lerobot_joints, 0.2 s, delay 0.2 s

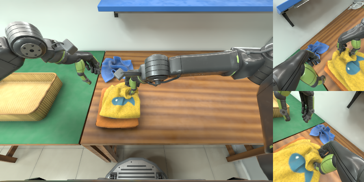R joints 93 28 -96 118 -122 65 -97, 424 30 81, -10 19 -98, 94 35 -3, 15, tips 16 32 124, 21 62 125, 4 62 125, -12 57 122, -28 59 109. L joints 74 61 -58 122 78 -75 43, 439 177 154, -10 -19 -98, -94 34 3, 46, tips 15 -16 124, 21 -77 125, 4 -77 126, -12 -78 121, -28 -79 110. Torso joints 307. Base. Head 0 52. Camera 97 1 489, 62 0 -78, 0 -100 0
{"right_j1.pos": 93.1, "right_j2.pos": 27.7, "right_j3.pos": -95.8, "right_j4.pos": 118.0, "right_j5.pos": -122.4, "right_j6.pos": 64.6, "right_j7.pos": -97.0, "right_grip.pos": 16, "right_thumb_x.pos": 15.5, "right_thumb_y.pos": 31.9, "right_thumb_z.pos": 123.9, "right_index_x.pos": 21.1, "right_index_y.pos": 62.4, "right_index_z.pos": 125.1, "right_middle_x.pos": 4.0, "right_middle_y.pos": 61.7, "right_middle_z.pos": 125.5, "right_ring_x.pos": -12.1, "right_ring_y.pos": 56.9, "right_ring_z.pos": 121.7, "right_little_x.pos": -27.8, "right_little_y.pos": 59.0, "right_little_z.pos": 108.9, "left_j1.pos": 74.1, "left_j2.pos": 60.9, "left_j3.pos": -58.2, "left_j4.pos": 121.9, "left_j5.pos": 78.3, "left_j6.pos": -75.1, "left_j7.pos": 43.3, "left_grip.pos": 48, "left_thumb_x.pos": 15.2, "left_thumb_y.pos": -16.4, "left_thumb_z.pos": 124.0, "left_index_x.pos": 20.9, "left_index_y.pos": -77.3, "left_index_z.pos": 125.3, "left_middle_x.pos": 4.1, "left_middle_y.pos": -77.3, "left_middle_z.pos": 125.6, "left_ring_x.pos": -12.3, "left_ring_y.pos": -78.2, "left_ring_z.pos": 121.3, "left_little_x.pos": -27.5, "left_little_y.pos": -79.4, "left_little_z.pos": 109.7, "t1.pos": 307.1, "forward.pos": 0.0, "left.pos": 0.0, "turn_left.pos": 0.0, "pan.pos": -0.1, "tilt.pos": 51.5}

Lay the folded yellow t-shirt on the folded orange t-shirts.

{"right_j1.pos": 95.3, "right_j2.pos": 27.4, "right_j3.pos": -95.0, "right_j4.pos": 115.6, "right_j5.pos": -118.7, "right_j6.pos": 64.1, "right_j7.pos": -99.5, "right_grip.pos": 16, "right_thumb_x.pos": 15.3, "right_thumb_y.pos": 32.0, "right_thumb_z.pos": 124.2, "right_index_x.pos": 21.1, "right_index_y.pos": 62.8, "right_index_z.pos": 125.2, "right_middle_x.pos": 4.0, "right_middle_y.pos": 61.6, "right_middle_z.pos": 125.5, "right_ring_x.pos": -12.1, "right_ring_y.pos": 57.4, "right_ring_z.pos": 121.7, "right_little_x.pos": -27.7, "right_little_y.pos": 59.4, "right_little_z.pos": 109.0, "left_j1.pos": 73.6, "left_j2.pos": 61.1, "left_j3.pos": -58.4, "left_j4.pos": 122.1, "left_j5.pos": 77.9, "left_j6.pos": -74.6, "left_j7.pos": 43.3, "left_grip.pos": 48, "left_thumb_x.pos": 15.4, "left_thumb_y.pos": -16.3, "left_thumb_z.pos": 124.0, "left_index_x.pos": 20.9, "left_index_y.pos": -77.5, "left_index_z.pos": 125.3, "left_middle_x.pos": 4.1, "left_middle_y.pos": -77.4, "left_middle_z.pos": 125.5, "left_ring_x.pos": -12.3, "left_ring_y.pos": -78.3, "left_ring_z.pos": 121.3, "left_little_x.pos": -27.5, "left_little_y.pos": -79.6, "left_little_z.pos": 109.7, "t1.pos": 310.5, "forward.pos": 0.0, "left.pos": 0.0, "turn_left.pos": 0.0, "pan.pos": 0.1, "tilt.pos": 51.5}
